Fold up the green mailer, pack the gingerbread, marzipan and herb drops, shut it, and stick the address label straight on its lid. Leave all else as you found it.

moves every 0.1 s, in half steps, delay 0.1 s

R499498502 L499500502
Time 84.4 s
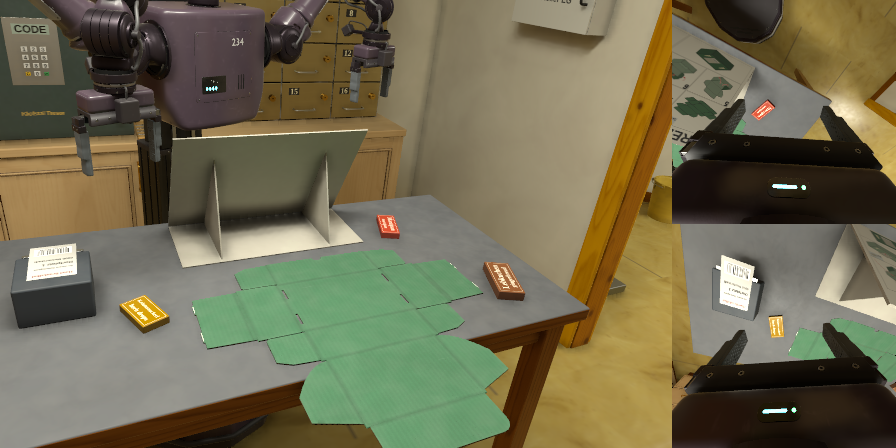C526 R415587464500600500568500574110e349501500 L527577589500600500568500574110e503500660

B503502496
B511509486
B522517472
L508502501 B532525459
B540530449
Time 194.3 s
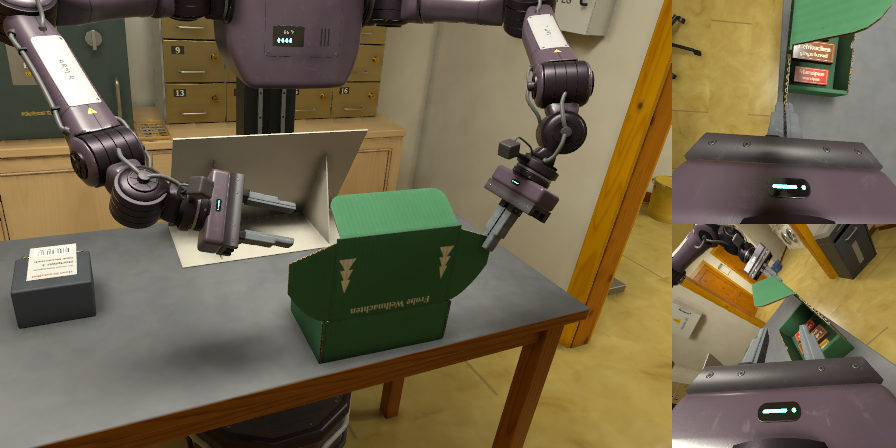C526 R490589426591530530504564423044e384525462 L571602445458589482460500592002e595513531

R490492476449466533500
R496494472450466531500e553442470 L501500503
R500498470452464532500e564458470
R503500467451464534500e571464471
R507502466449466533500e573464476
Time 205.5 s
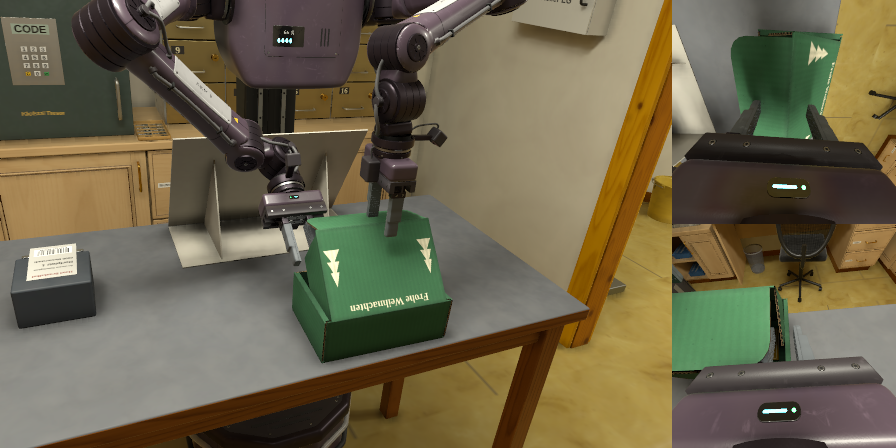C526 R496615446533556424409499460026e424527448 L528601455500600500535500406066e572502508

R454478528523492501500
R461488495527492498500e334514546
R461492479527492498500e336520566
R460492477529490499538
R471496466534490501500
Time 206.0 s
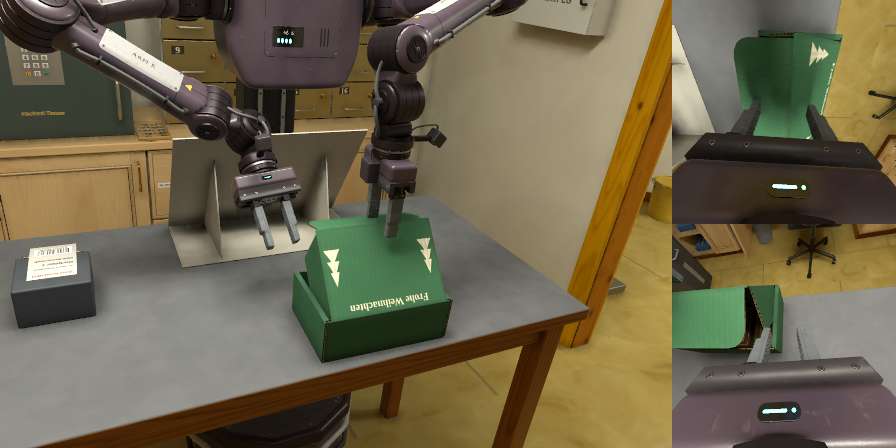C526 R484610447540573444413511453050e387525460 L528601456500600500534500406066e572502508

R488500452540492503500
R499500439543494505500
R515502426548494505500 L502506505500496500500
R531506415552494506500 L495512511500492500500
R539506417552496506500 L492514514500494500500
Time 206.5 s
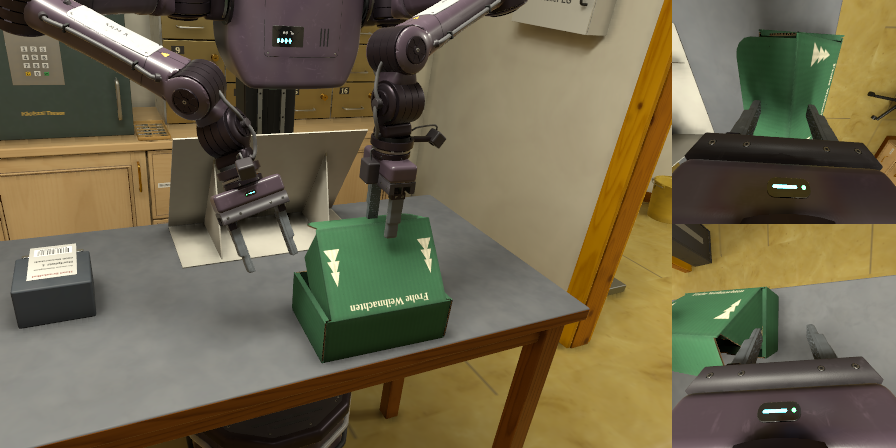C526 R484611431540589477415526455064e386521460 L528602456500600500536500407066e572502508

R543502423549496507500e614490450 L495516513
R553506440543496507500e635490452 L497516512
R571510458534498507500 L497516512
R585518477526500506500 L497518512
R596530494519500506500 L499522513
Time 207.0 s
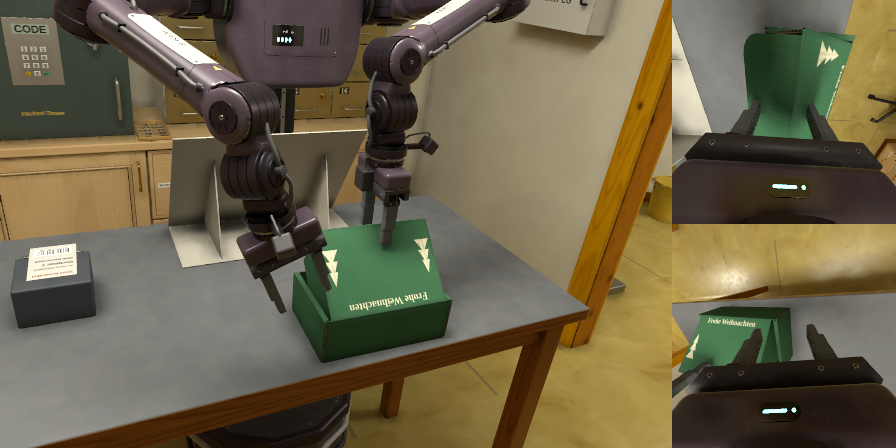C526 R500614413534593515414537465064e418519448 L526606458500600500538500408066e573505507

R599540513513500505500 L500522511
R595548533
R587554545 L500504504
R584558548
R571548542
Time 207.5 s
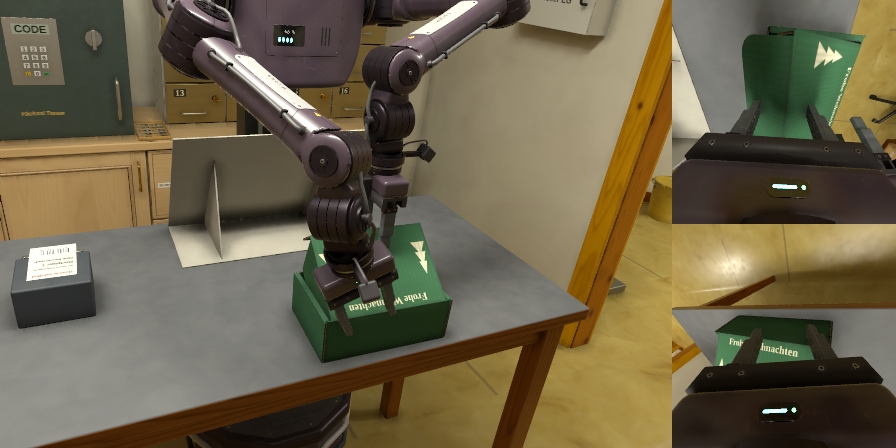C526 R526627420531592524413537469064e452529452 L526610460500600500538500408066e573507507

R537524526
hold
hold
hold
hold
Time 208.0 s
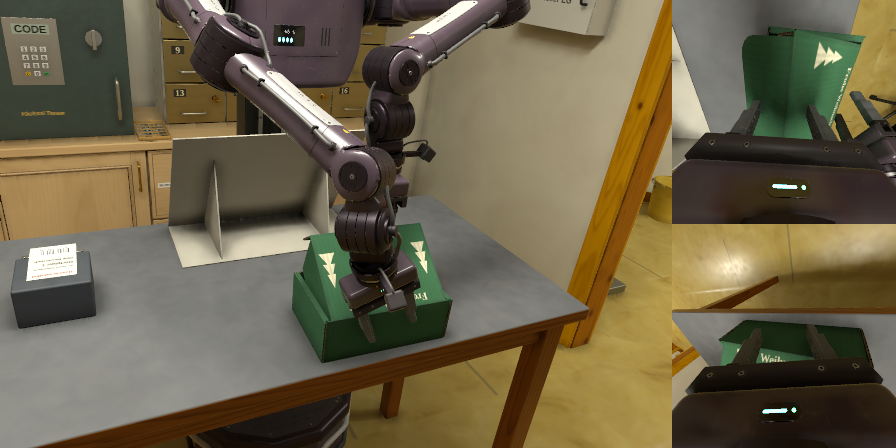C526 R533632424531592523413537468064e461534457 L526610460500600500538500408066e573507507

hold
R494498504
hold
hold
R496496505
hold
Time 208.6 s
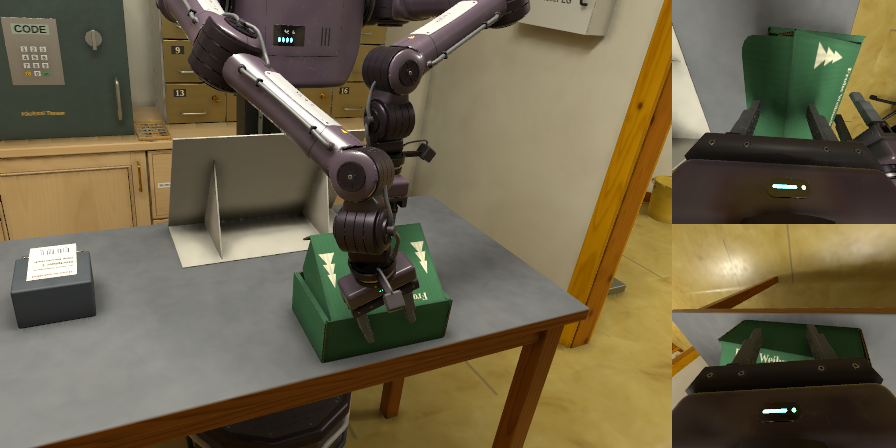C526 R533632424531592523413537468064e461534457 L526610460500600500538500408066e573507507

R496498505
R500502511 L500502500494500498500
R504504517 L503504497485498494500
R506506522 L504504495481498494500
R505508524 L504502495479500493500
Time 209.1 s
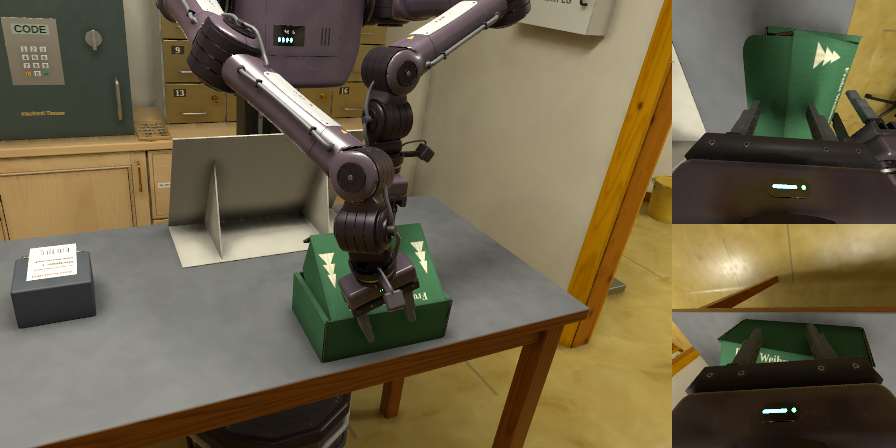C526 R533632425531592523413537468064e460534457 L526610459502600495539495408066e573507507

R502506516500498500500 L504508495482500492500
L504514495485500494500
R497498507502500501500 L504522491e493506495
L506524485e489510491
R498498506 L508522482504500500500
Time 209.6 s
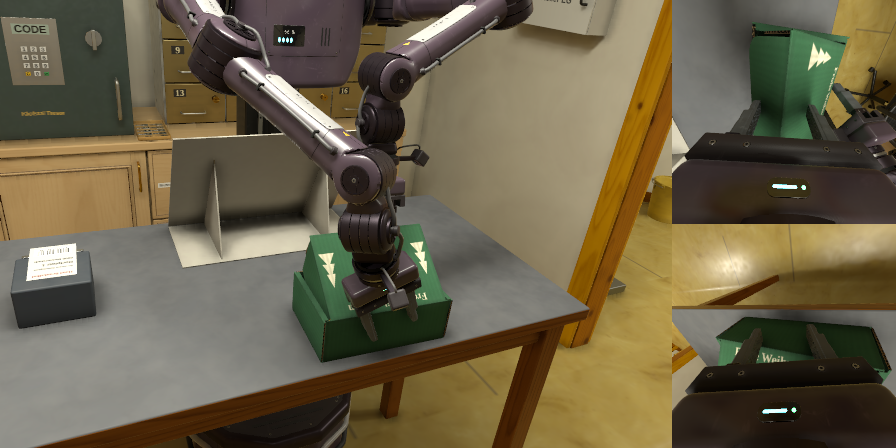C526 R535634428531592523413537468064e461535457 L528613458507598481538480410066e574507508

L506518485509500504500
L505512489507500503500
hold
hold
L500506500498498499500
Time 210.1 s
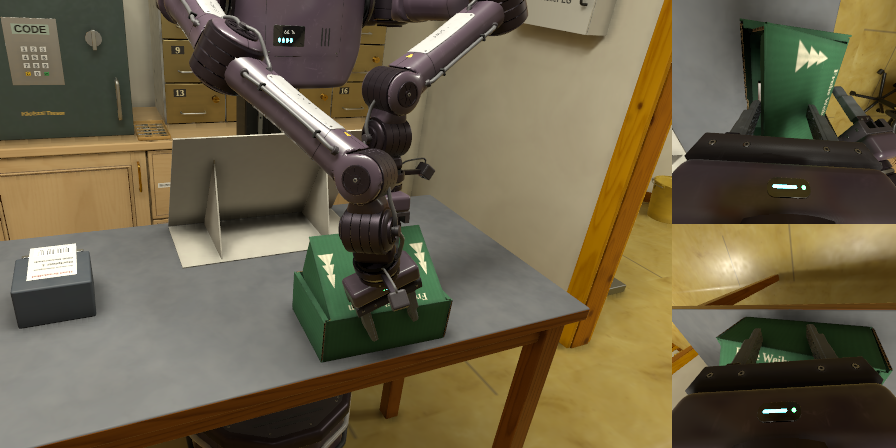C526 R535634428531592523413537468064e461535457 L529617454506599487538486409066e572510506

L499512502494498498500
L498514506491500496500
L495514511489500495500
L492512518489500495500
L489512526487500495500
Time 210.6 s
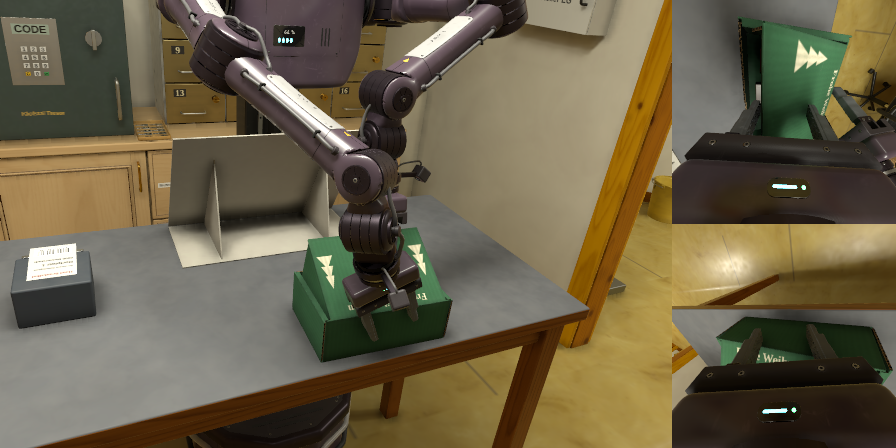C526 R535634428531592523413537468064e461535457 L529620455509597479538477410067e573511506

L488516530482500492500
L487518527480500492500
L490514520496502498500
L494508510517502507500
L497506507525500513500
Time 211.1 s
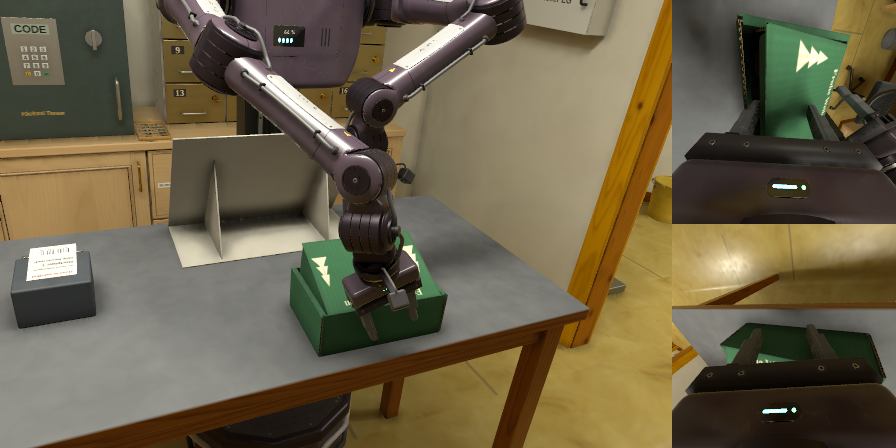C526 R535634428531592523413537468064e461535457 L527623460514594468536465414067e572514506

L497510507527500513500
L498512506531500513500e492508494
L498514506537500515500e483508489
L498518506537500515500e478516486
L499522508537500515500e476524484
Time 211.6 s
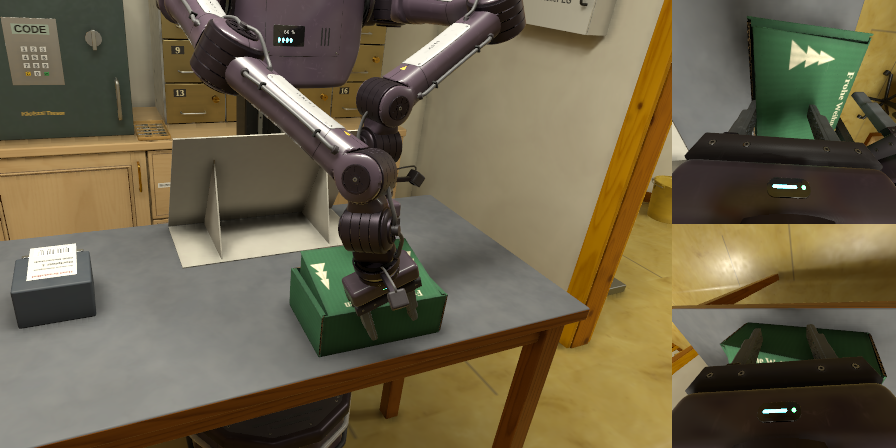C526 R535634428531592523413537468064e461535457 L526623460504599491539490408070e572514506

L499522508531500513500e476524484
L498524510526500511500e478524485
Le485522489
hold
hold
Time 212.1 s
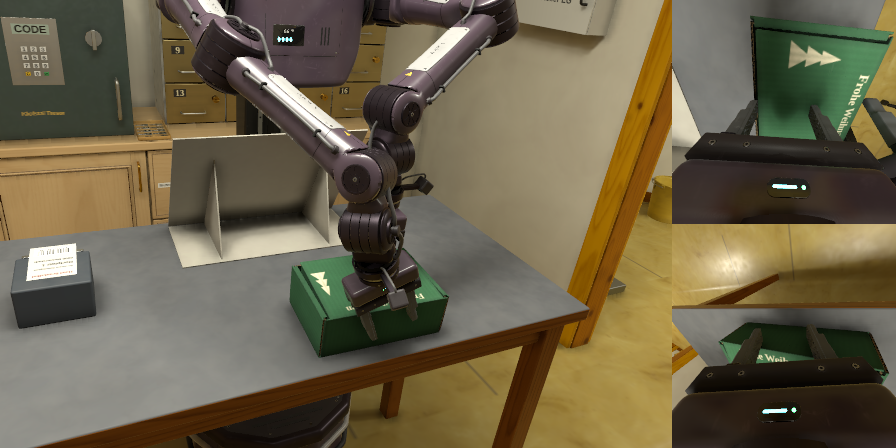C526 R535634428531592523413537468064e462535458 L526624460497600505539505408073e569516504

hold
hold
hold
R478470486 L498474504
R458444470 L498448504
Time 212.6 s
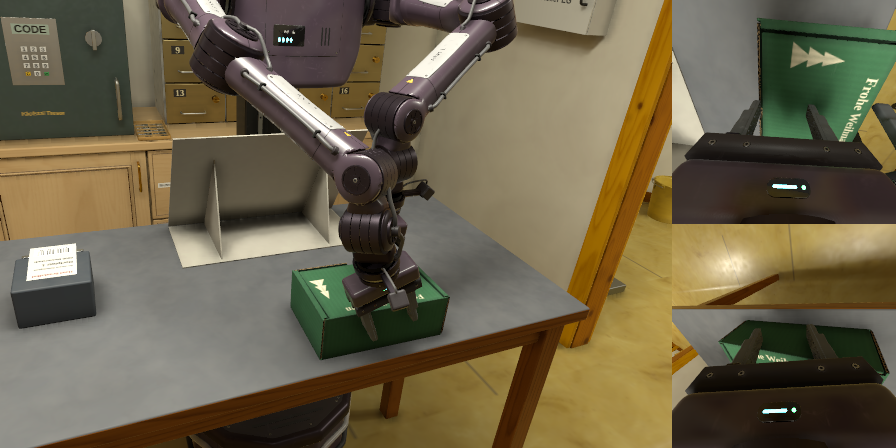C526 R535634428531592523413537468064e461535457 L526626461495599510539511409066e568517504

R440436467 L497434501
R431440474 L497440503
R427440476 L497462503
R435444480
R460466488 L501498503
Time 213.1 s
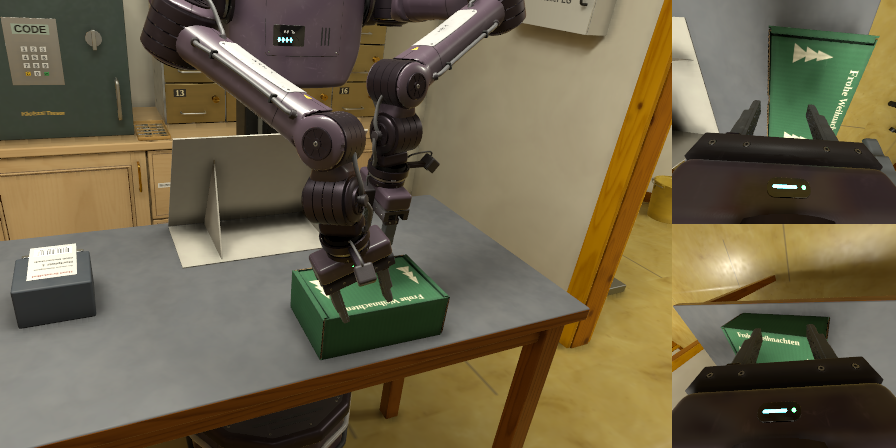C526 R520618419531592523413537468064e444524449 L526613461495599510539511409066e571510506

hold
R500500504
hold
hold
hold
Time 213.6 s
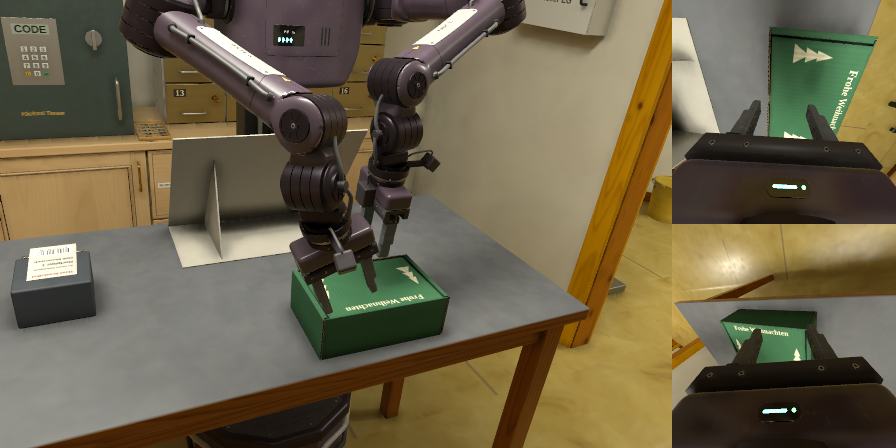C526 R515614417531592523413537468064e440522448 L526613461495599511539512409066e571510506

L498498504
L498498504
hold
hold
R457496519500510496503 L535510478495498513460
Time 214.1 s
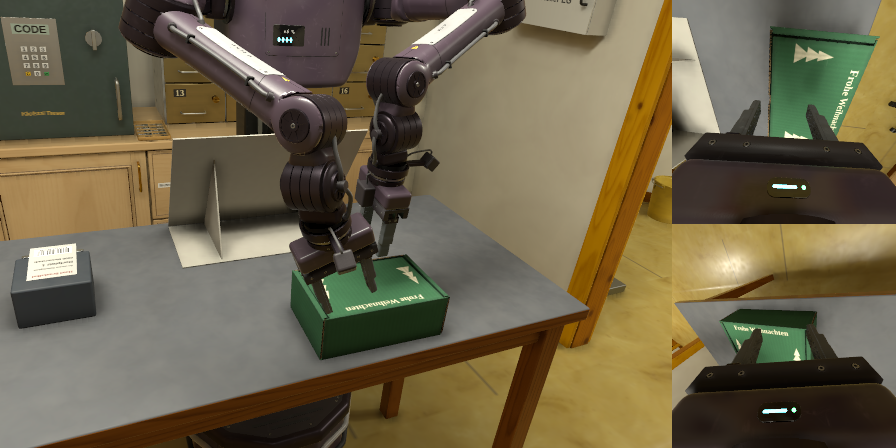C526 R515614417531592523413537468064e440522448 L526613461495599511539512409066e571510506

R414494536502520490500 L572522452487496527460
R394490541504526486500e339506513 L591528442484496534460e558530543
R394488543504526486500 L591528442483496536500e543534533
R391490544504526486500 L564532460487496525460
R394490543504526486500 L527536487494498510460
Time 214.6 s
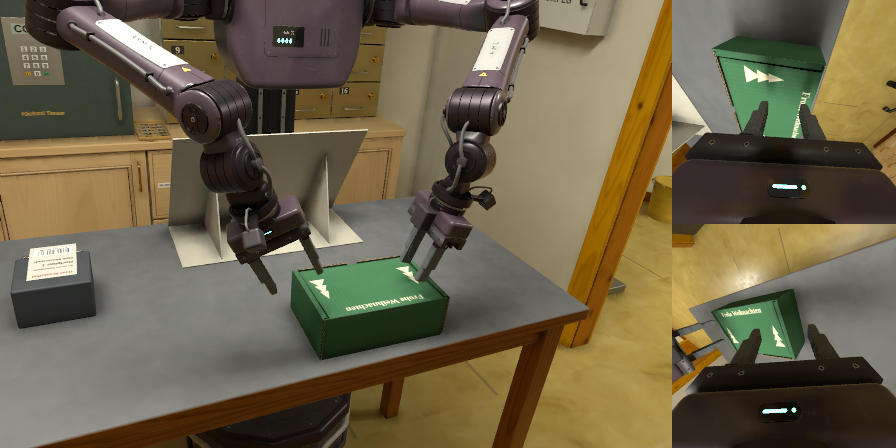C526 R491612426544588517412546486067e405523451 L546619448470595499539511409037e582515514

R392492542504526486500 L502532501497498501470
R390492541504526486500 L498522504
R392490542504524486500 L499514502
R394490543504524486500 L501510503
R394492541504526486500 L503506503
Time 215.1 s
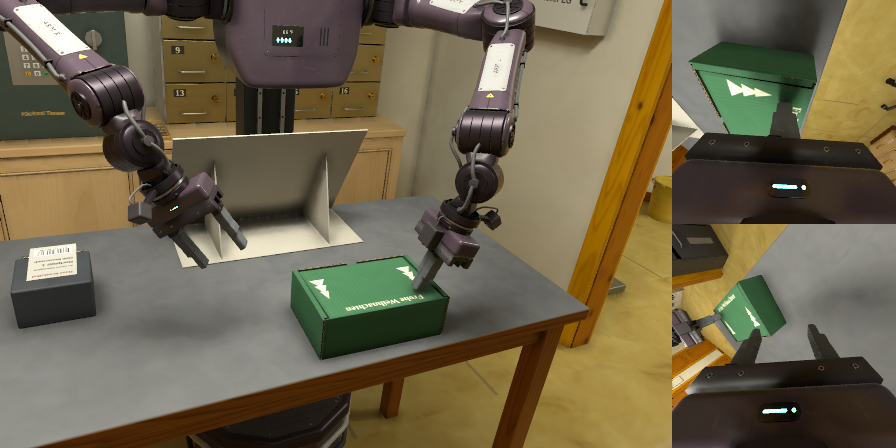C526 R461610437558581507419557509067e371522474 L546626447468595497540510409000e582521514

R394492541504526486500
R394490541504526486500
R393490540504526486500e465474611
R393492540503526488500e480480606
R393494540501526487500
